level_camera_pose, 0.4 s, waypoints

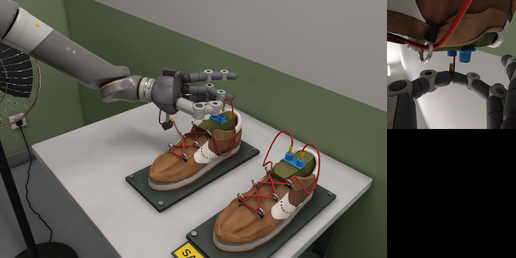R 82 382 719, 97 4 -23, 23 0 97, 0, tips 0 -12 158, 30 95 176, 0 8 161, -30 95 176. Camera 551, 1 54 84, 100 -3 0
R521595430597504477523500597000t500500500i500500500m500500500r500500500

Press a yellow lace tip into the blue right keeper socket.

R520597430597500477523500597000t500516489m500474481
